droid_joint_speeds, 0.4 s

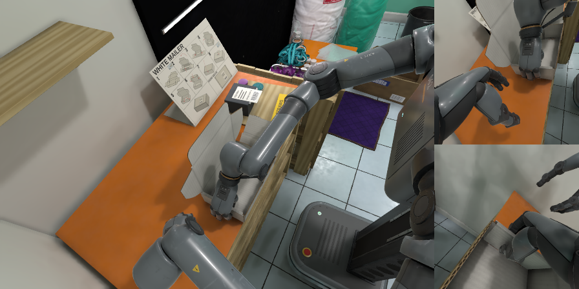R joints 67 2 -76 71 71 -47 -11, 469 270 896, 0 -1 -100, 2 100 -1, 3, tips 17 33 123, 24 52 124, 6 53 123, -13 53 119. L joints 3 68 5 106 89 -78 -26, 496 406 1006, -15 0 -99, -73 68 11, 70, tips 17 -3 124, 28 -90 124, 6 -90 124, -16 -90 121. Torso joints 722. Camera 290 452 1641, 38 -44 -81, -86 -48 -14

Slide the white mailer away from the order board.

[0.04, -0.15, 0.02, -0.21, 0.04, 0.01, -0.03, 1.00, 0.000, 0.000, 0.000, 0.000, 0.000, 0.000, 0.000, 0.000, 0.000, 0.000, 0.000, 0.000, 0.06, 0.07, -0.09, -0.01, -0.10, -0.04, -0.27, 0.27, 0.000, 0.000, 0.000, 0.000, 0.000, 0.000, 0.000, 0.000, 0.000, 0.000, 0.000, 0.000, 0.000]
